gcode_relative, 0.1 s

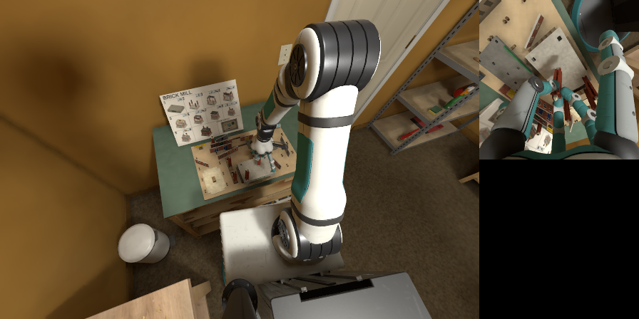R 460 3 158, 0 1 -100, -18 98 1, 8, tips 0 -12 146, 94 -31 144, 6 7 145, -10 11 147, -100 -33 140. Base. Camera 9 176 920, 50 -8 -86, -16 -99 0

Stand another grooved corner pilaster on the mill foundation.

G91 G1 X-8.6 Y-17.2 Z-0.6 A0.0 B0.0 C0.0 S0.0
M100 (thumb) 0.0 1.0 -1.0
M100 (middle) -1.1 -0.9 -1.0
M100 (ring) 1.0 -1.0 -1.0
